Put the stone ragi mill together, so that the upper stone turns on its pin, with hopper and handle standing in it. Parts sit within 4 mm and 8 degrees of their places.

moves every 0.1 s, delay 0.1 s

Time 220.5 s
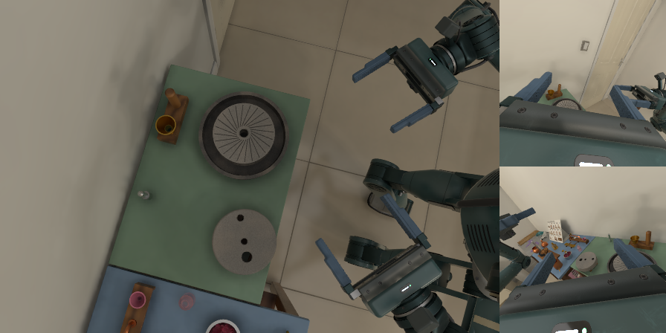C581 R555665304415516449452518586110e632712373 L537645253446508584584497555110e552699162

hold
B504501501
B515502504
B530504509
B544506513
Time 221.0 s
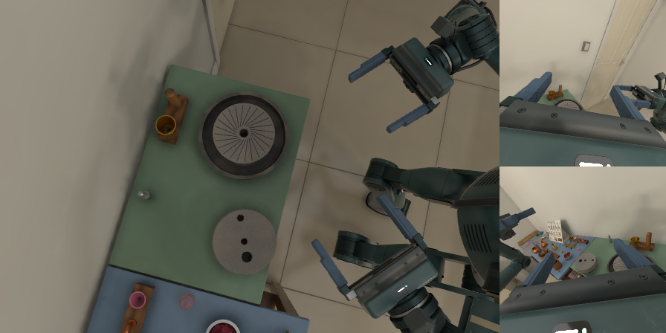C581 R551665304416516449451518585110e629712373 L534645253445507583583497555110e550699162

B554508515
B558509516
B559509517
B555508516
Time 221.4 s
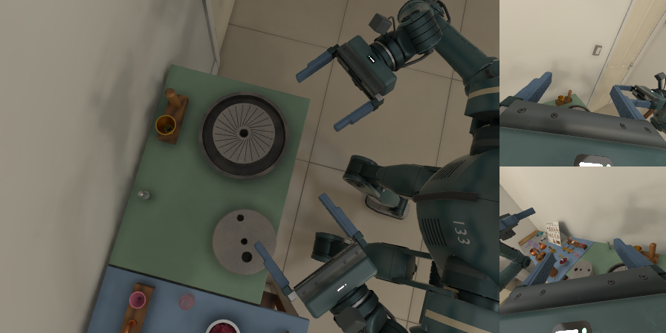C581 R526665304418516445447518583110e603712376 L511645252441508581581497559110e533699162

B547507514
B536506511
B522504507
hold
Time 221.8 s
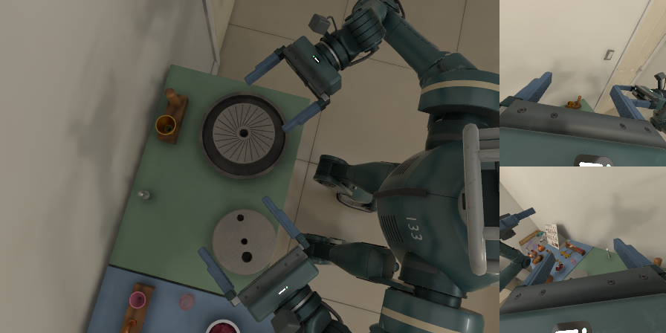C581 R504665303421517441444518581110e576712378 L491645250438508578578496562110e516699161

hold
hold
hold
hold
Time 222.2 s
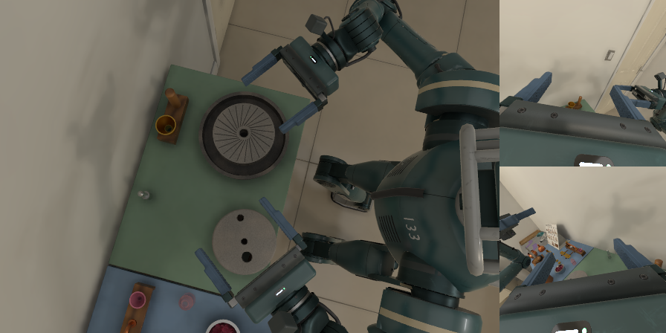C581 R505665303421516441444518581110e574712378 L492645250438508578578496562110e514699161

hold
R501504504502499499500 L495508502498499498460
R502509508504497498500 L488518503497498496460
R503515514506495497500 L481529506495496493460
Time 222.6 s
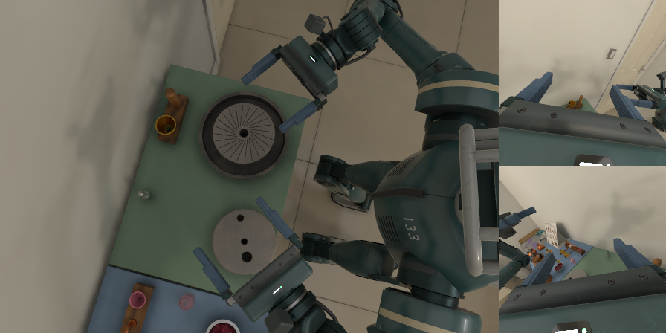C581 R505666304421518441443517581110e575712379 L490647251437510577577496563103e514699161

R504520518508494495500 L476538507493494491460
R505524523510493494500 L472545509491494490460
R506527525511491494500 L470549509491494489465
R507528526512491494500 L470549509491493489500
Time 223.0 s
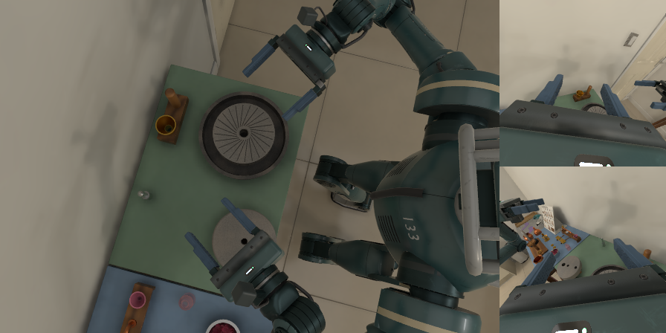C581 R506675312429531437437511577110e583711382 L479664254434526570572493569067e514703163

R507528526512491493500 L470549508490493489500
R507528526512491493500 L470549508490493489500
R506528527512491493500 L470549508491493488500
R506528527512492494500 L471548508491493489500
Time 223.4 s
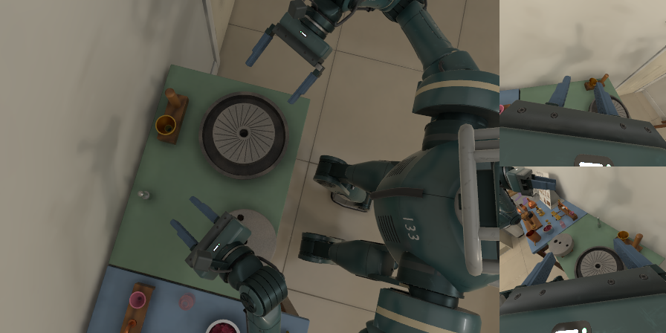C581 R509687323442549435428505569110e591710385 L467685258434546559563493577045e513707167

R506528527512492494500 L471548508490493489500
R507528527512491493500 L472548508491493489500
R507528527512491493500 L472548508491493489500
R507528527512492493500 L472548508491493489500
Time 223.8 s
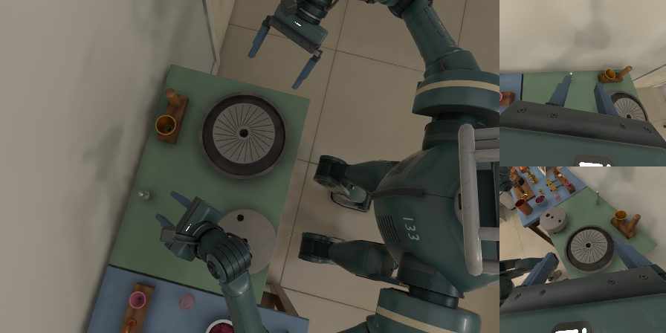C581 R512699335455565439420501560110e594708386 L454706261438564544554494584045e510710176

R507527527512492493500 L472547508491493489500
R507526528512491493500 L473547508491493489500
R506526527512492494500 L474546507491494489500
R506523524510493495500 L476542507493496492500
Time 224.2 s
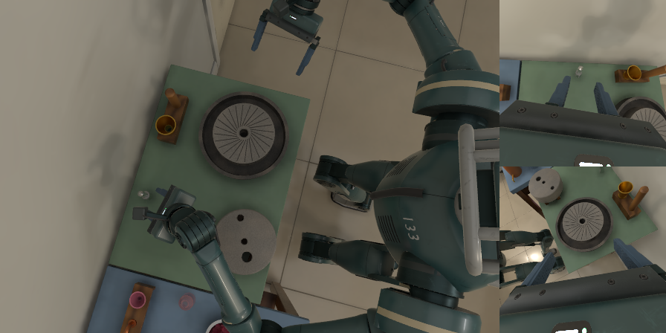C581 R515711346470579447413500549110e595706387 L442726265446579529544498590045e507711187

R505519520508494495500 L479536507496497496500
R503513513506496496500 L485525506
R502508508504497498500 L491516504
R501503504 L496507502
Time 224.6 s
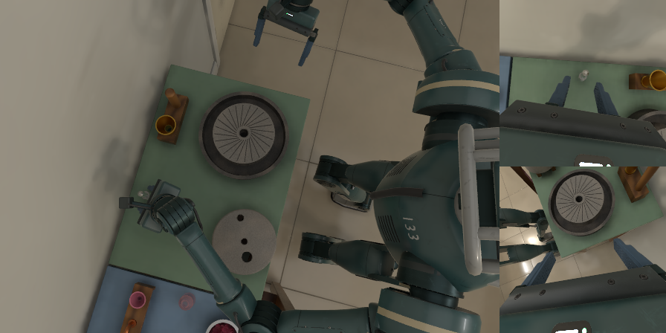C581 R516718354479586454409500542110e594706387 L434740267450584522541500591045e506712197

R500501502501500500500 L499502500500500500500
R500500500
L500499500
hold
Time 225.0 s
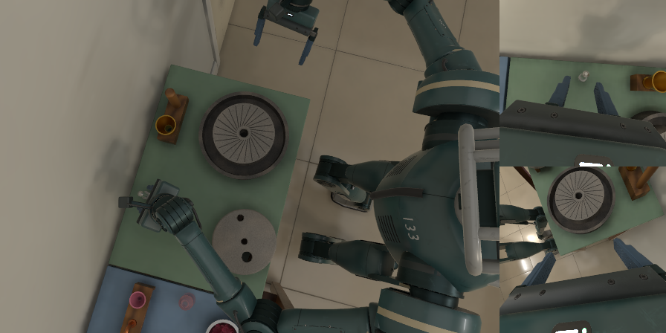C581 R517718355479587455409500542110e594705387 L434742267450584522541500591045e506713197

hold
hold
L497505502
L493511504
L490518506
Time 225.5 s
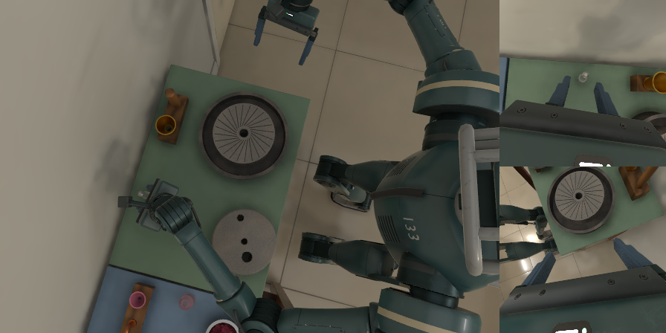C581 R517718355479587455409500542110e594705387 L433743268450584522541500591045e506713198

L488522507
L488521507
L491516506
L493511504
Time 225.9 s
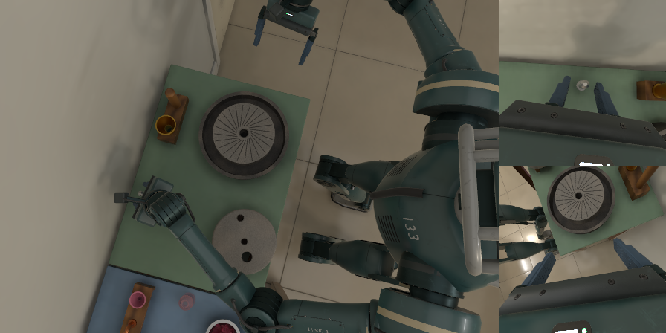C581 R517718355479587455409500542110e594705387 L428751271450584522541500591045e506714203

L495507503
L498504501
L500501501
hold
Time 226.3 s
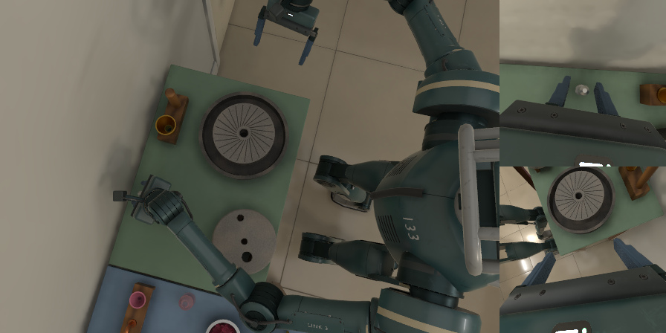C581 R517718355479587455409500542110e594705387 L427754272450584522541500591045e506714206

hold
L500500500500500500460
L500500500500500500460
L500500500500500500460
hold
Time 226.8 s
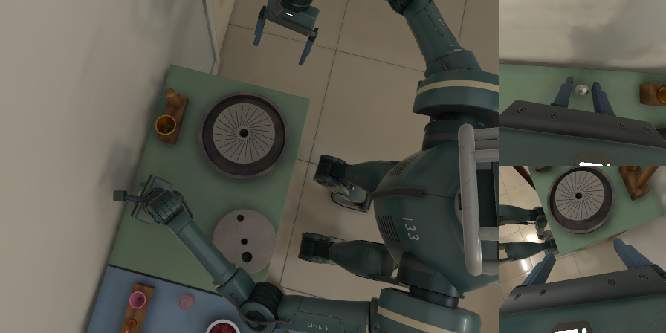C581 R517718355479587455409500542110e594705387 L427754272450584522541500591031e506714206

hold
hold
hold
hold
L500495500
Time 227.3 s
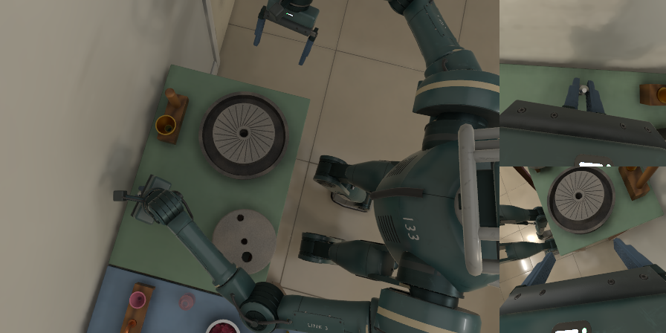C581 R517718355479587454409500542110e594705387 L427754272450584522541500591014e506714206

L500486500
L501473501
L505461503500501500500
L513456509500504500500
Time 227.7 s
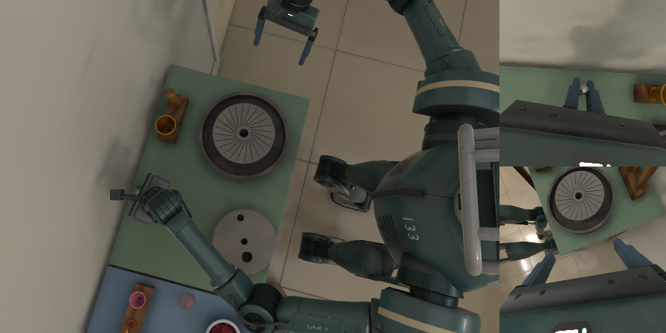C581 R516718355479587454409500542110e594705387 L427744272450584522541500591014e505710205

L523458515500506500500
L534469521500508500500
L541480527500509500500
L546492530500509500500
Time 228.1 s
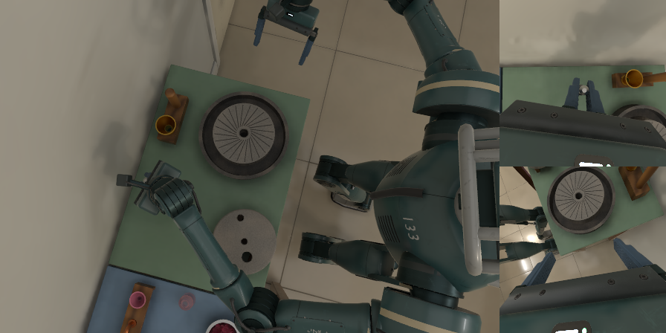C581 R517718355479587454409500542110e594705387 L441730281452583528551500586014e504707204

L547498531500508500500e504511508
L547500530500508500500
L547500531500509499500
L547500531500509499500
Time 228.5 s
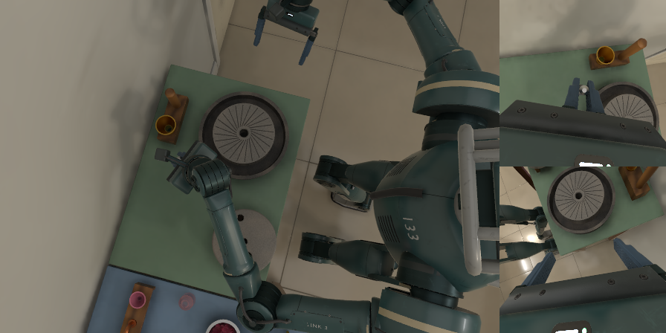C581 R517718355479587454409500542110e594706387 L461730294456584534561500579014e505711209

L546500530500508500500
L547500530500508500500
L548500530500509500500
L544503527500507500500
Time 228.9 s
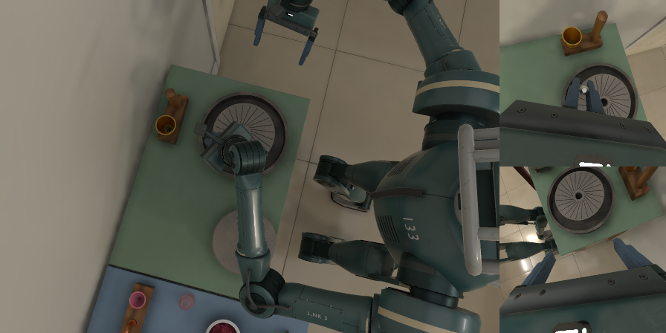C581 R516718355479587454409500542110e594706387 L481730307461584539571500571014e507713216

L538508524500504500500
L528511518
L515512509
L506510503
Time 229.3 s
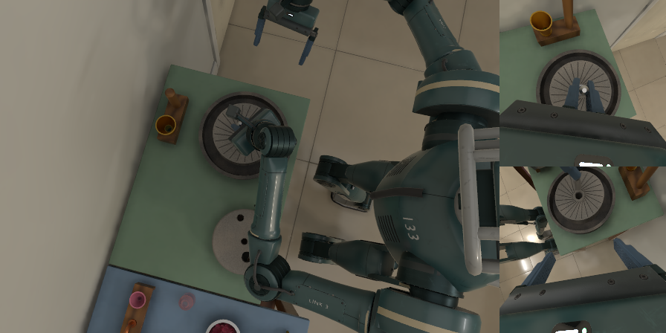C581 R517718355479587454409500542110e594706387 L493733314462584540573500568014e509715222

L502505501
hold
hold
hold
hold
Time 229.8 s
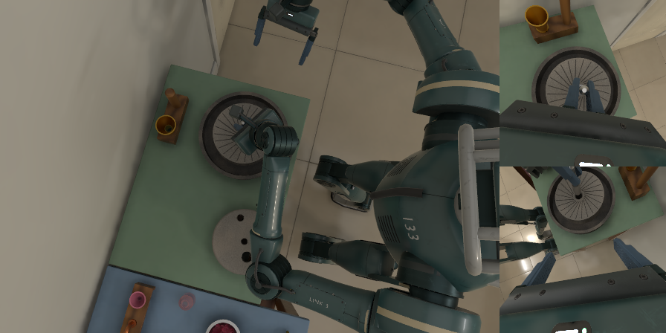C581 R516718355479587454409500542110e594706387 L494735314462584540573500568014e510716222

L500503501
L501506502
L501509501501500499500
L500511500
L500516499500500500500
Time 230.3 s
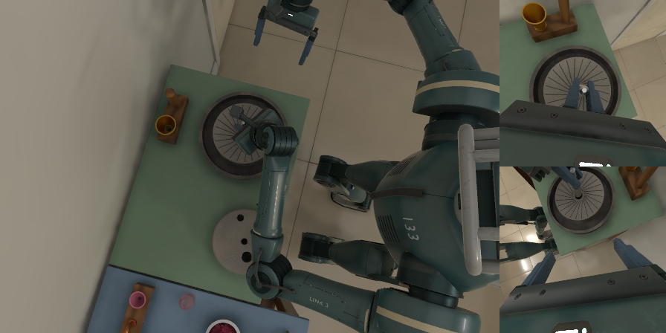C581 R517718355479587454409500542110e594706387 L494738315463584541573499568014e510718222

L500520500e506512497
L500522500
L500519500
L500512499
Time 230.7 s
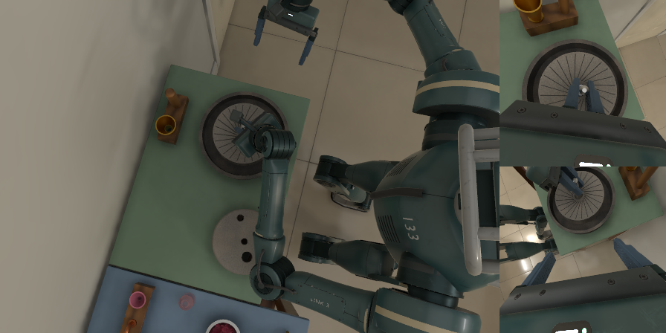C581 R516718355479587455409500542110e594706387 L494745315463584541573499568014e513722221

hold
hold
L500501500500500500540
L500500500500500500540
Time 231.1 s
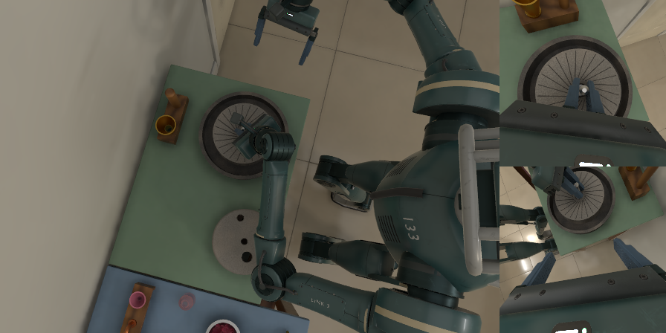C581 R517718355479587455409500542110e594706387 L494748315463583541573499568014e513723220

L500499500500500500540
R500500499 L501496500500500500540
R498501493500499500500 L503491497500500500540
R496502484500498500500 L506485493500500500540
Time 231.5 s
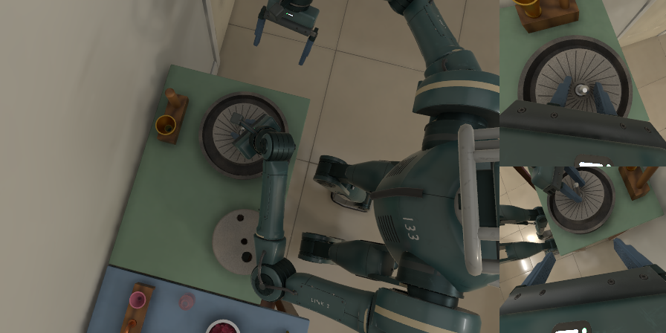C581 R516719354479587454409500542110e594706387 L494747315463583541573499568051e513723220

R494504474500497500500 L511476487500500500540
R493506466500495500500 L514468481500501500540
R492506459500494500500 L513469470499505499536
R491507454500494500500 L510475459499510499500
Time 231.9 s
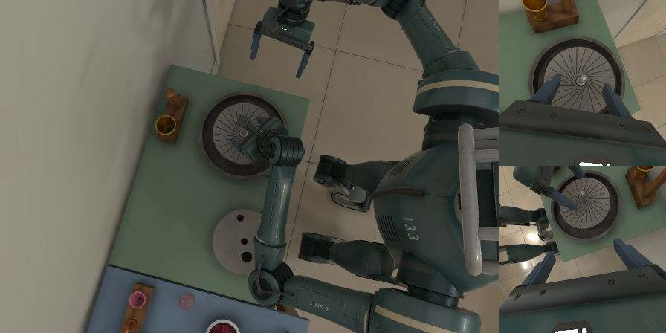C581 R514720344481587454407500537110e589708385 L498738309463583541574499568083e511721218

R490507452500494500500 L504484451499513499500
R490507453500494500500 L500493447499513499500
R490507453500494500500 L497499446499513499500
R490507453500494500500 L496501445499514500500
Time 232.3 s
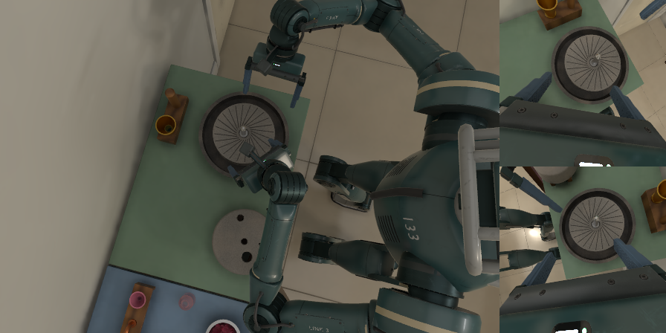C581 R510723325486587452404500529110e577713379 L501730290471584546584499555110e509719199

R490507453500494500500 L496502445498514500500
R490507453500494500500 L496502445498514499500
R490508453500494501500e472509472 L496502445499514499500
R491507454500494501500 L496502446499513500500
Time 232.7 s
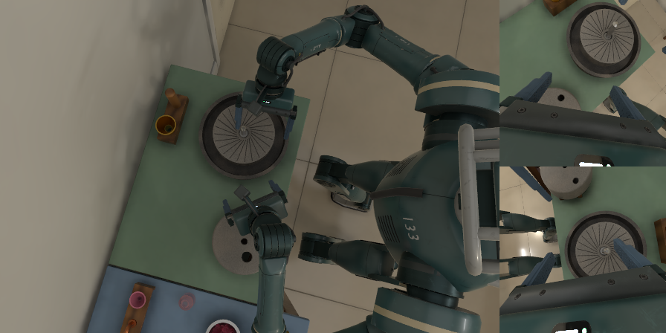C581 R506726304490587451402500520110e564716370 L499731266481585549593500537110e515717172

R491508453500494500500 L496502445499513500500
R490508453500494500500 L496502445499513500500
R490509454499494500500 L495503446499513500500
R491512455499495500500 L495506445498514500500
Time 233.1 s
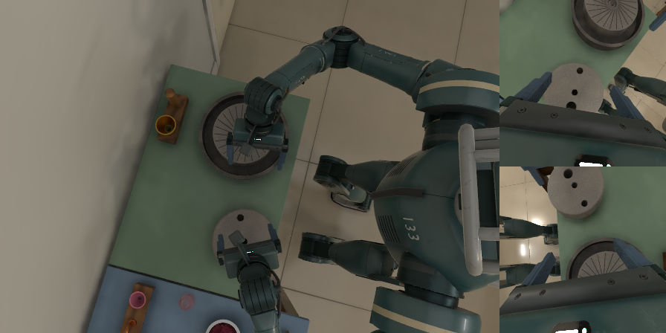C581 R502730284495587451401500511110e552718357 L498732243491585551598500518110e529709149

R492519460500496500500 L496511447498514500500
R492526466500497501500 L496518451499513500500
R495531477 L497527463499508500500
R498530489 L498532477
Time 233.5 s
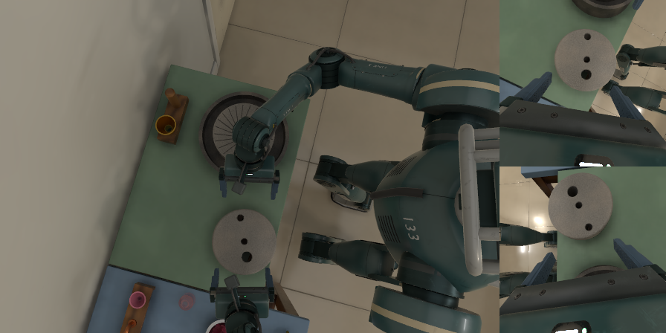C581 R498738267498587450400500504110e546720345 L496737221501586551600500498110e543698135

R500524497 L499528489
R500515499e505509498 L499518497
R500508500 L500510500
hold
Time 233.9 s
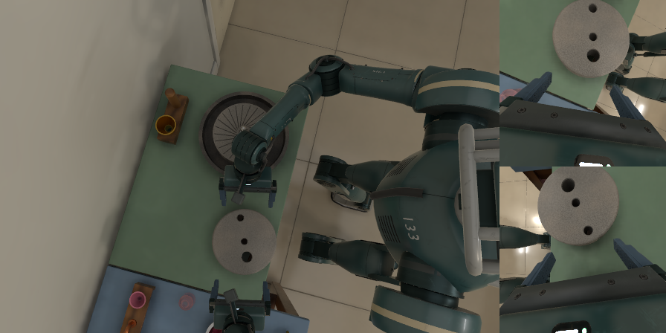C581 R497748264498587450400500504110e548725342 L495748215502586550600500496110e546697133

hold
hold
hold
R499506499 L501507503
R499513497 L501515506
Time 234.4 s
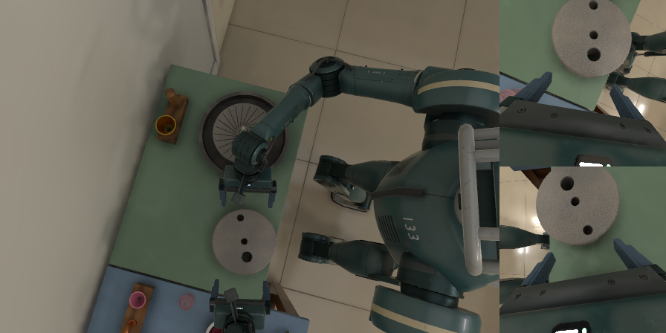C581 R497748264498587450400500504110e548725342 L495748214502587550600500496110e546697133

R498519494 L502521509
R498519492 L502523510
R498514491 L502518511
R499506490 L501508512
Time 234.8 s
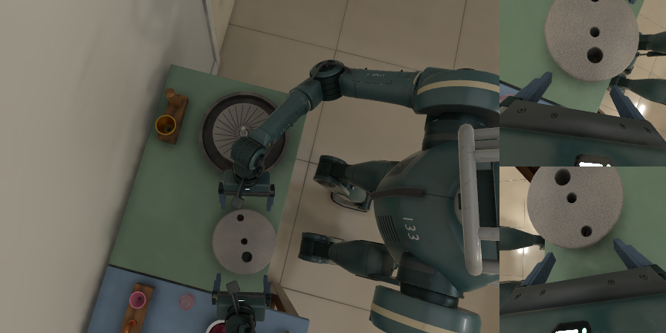C581 R497755261498586450400500504110e549728340 L496756218502587550600500496110e545701135

R499501490 L500502511
R500500491 L500500510
R500500489 L501500511
R499500486500500500500 L501499515
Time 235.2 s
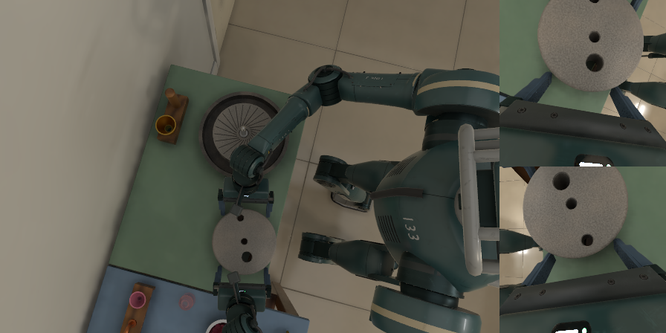C581 R496757258498587450400500504110e548728338 L496759222502587549600500496110e543705137

R500500485 L501499516
hold
hold
R500494484 L501494516505500500500
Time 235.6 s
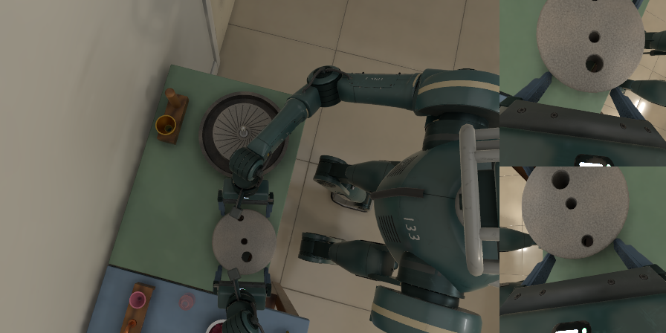C581 R496757258498588453400500504110e547727337 L496758222502589546600500496110e542706138

R500487485 L501487516
R500477485495501501500 L501477517506501500500
R502466485494502501500 L501467517506502501500
R503457490494505501500e495492499 L501459522506504501500
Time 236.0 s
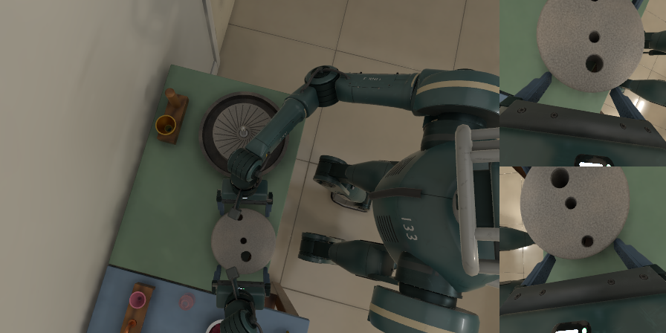C581 R496755258499589455400501504110e546726337 L496756222503589545600499495110e541706139

R504453497494508501500e497492504 L499455530507507500500
R505453510493510502500e501493514 L499456544507509500500
R505458520493510502500 L499462554507510500500
R504468529493511502500 L500471563507510500500
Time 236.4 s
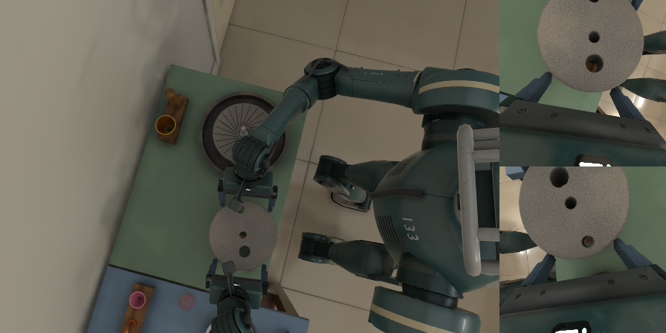C581 R497739264495590456401501513110e545721341 L494740228507589545599499486110e533707144

R504476533493511502500 L500479568507511500500
R504484535494511502500 L501486571506511499500
R503488536494511503500 L502490571507510499500
R502491535493510503500e527506526 L503493570507510499500
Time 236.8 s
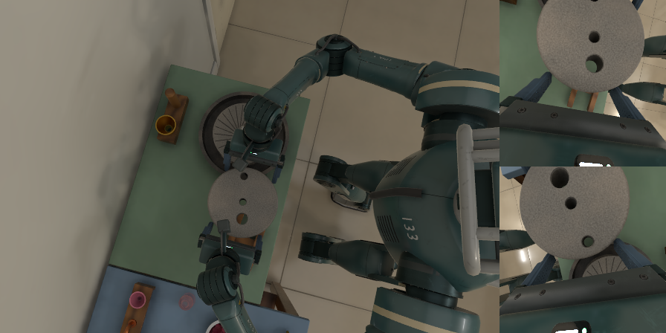C581 R500732284488590457404501528110e552719355 L491733249513589543596499472110e517712164

R501493533493510503500 L504494568507510499500
R500493528494509503500 L505494563507509499500
R500493520494508504500 L506493554507508499500
R498492509494506504500 L508492543507506499500
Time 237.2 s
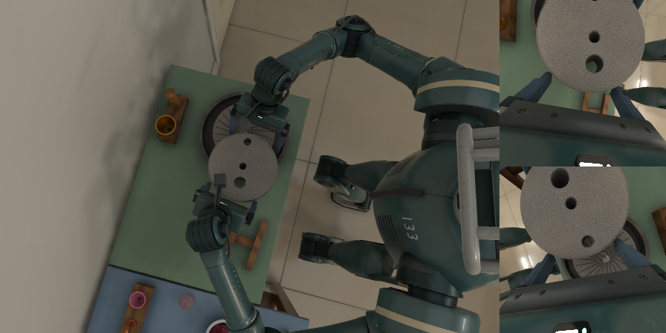C581 R502731304483590459408501539110e563719367 L489733271519590540592499460110e508712185

R497492500494504504500 L509493532507504498500
R496492492 L510493524
R495493488
hold
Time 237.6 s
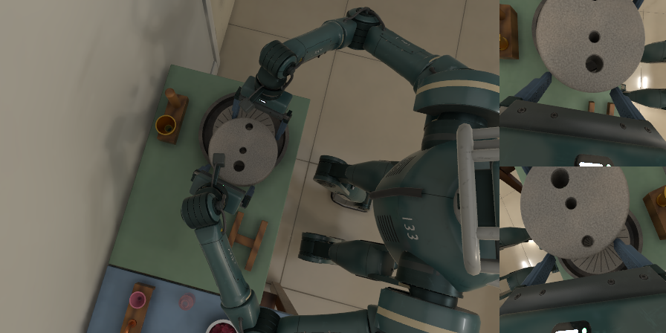C581 R503731311481589460410501544110e568718371 L488733279521589539589499455110e505710193

hold
hold
R495492492 L510493522
R495492499495502504500 L510493530
R496493508 L511493539507502499500
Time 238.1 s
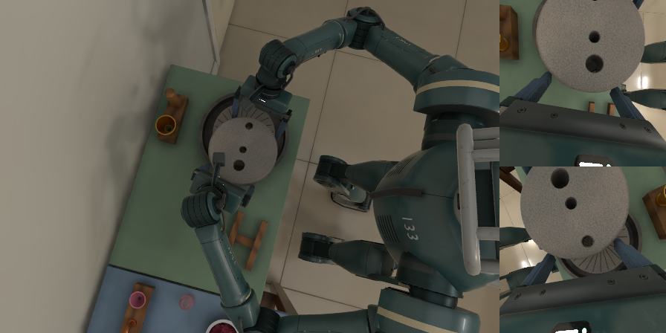C581 R503731312481589460410501544110e568718372 L488733280521589540589499455110e505710194

R495493514495502505500 L511492544508501499500
R495494515 L511493545508501499500
R495495512 L511495542
R495497503 L511497533
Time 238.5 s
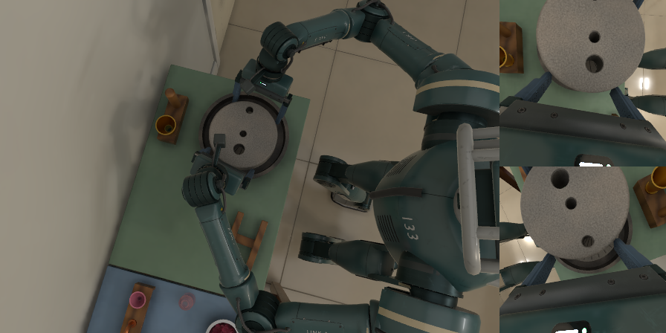C581 R503731323480590461411500545110e574716376 L488733291521589540589500454110e504709203

R495500496 L511498526
R495503489495501504500 L510501519
R495506487 L511504516
R495508485 L511507515507501498500
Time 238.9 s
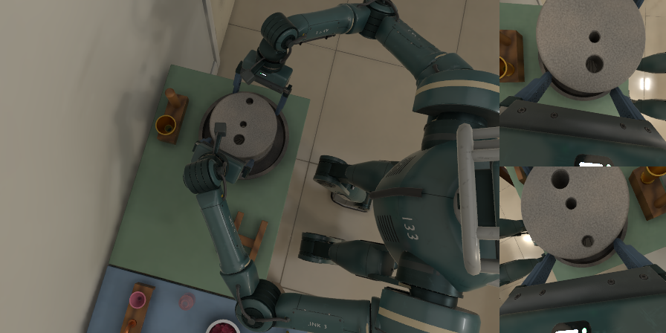C581 R503734328479590461411500546110e577716378 L488736296521589540589500454110e505709208

R495509485 L511508515
R495510485 L511509515
R495510485 L511508515
R495510485 L511509515e507514504
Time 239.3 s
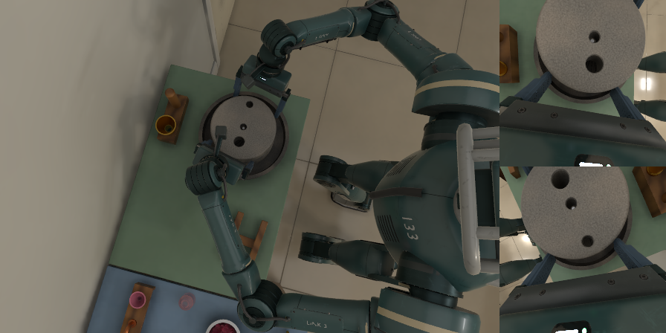C581 R503741328479590461411499546110e579719377 L488743296521589541589500454110e506713207

R495509486e503512494 L510508515
R495507485 L511505515
R495503485 L510502515
R495501485
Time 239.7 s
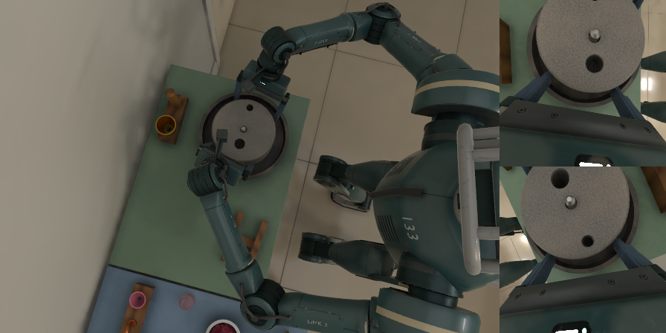C581 R503747329479590461411499546110e581722376 L488749296521589541589500454110e507716207

hold
hold
R498501492 L507500508
R502500500 L503500500
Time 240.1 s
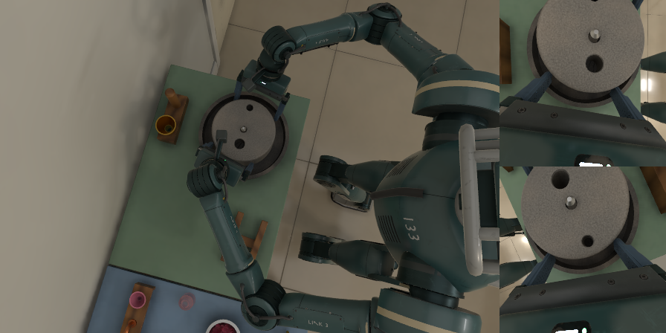C581 R503747328479589460411499546110e582722376 L488749296522588542589500454110e507716207

R507493509 L499497489
R510485517499502502500 L496493477502499500500
R506475514499508501500 L496485469501496500500
R499469506499514500500 L500479465501493500500
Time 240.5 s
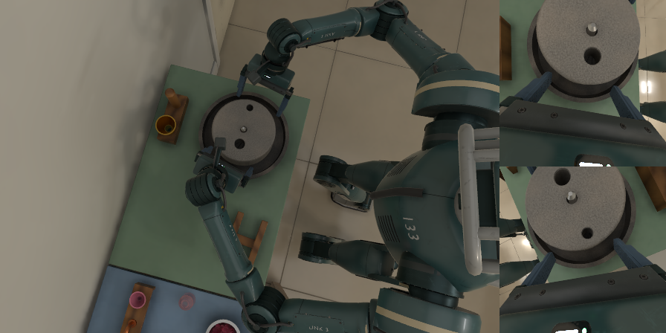C581 R506744332476587457412498547110e586720379 L487748292522587545589501454110e508717202

R490467499499517501500 L503474465500491500500
R483471494499518501500 L505473466500491499500
R476477491499519500500 L505472467500490499500
R472484489500519500500 L506473467500490499500
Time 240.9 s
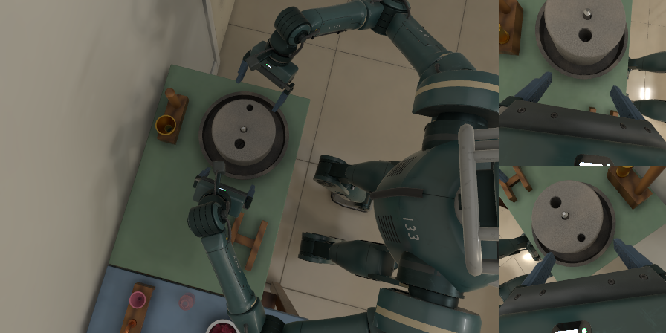C581 R501730332464586464427499569110e580716379 L488736275516586548594501466110e509714183

R469489488500519501500 L506473467499491499500
R468493487499519501500 L506473467499491499500
R467497487499519501500 L505474468500491499500
R468499487500519501500 L505476471500491500500
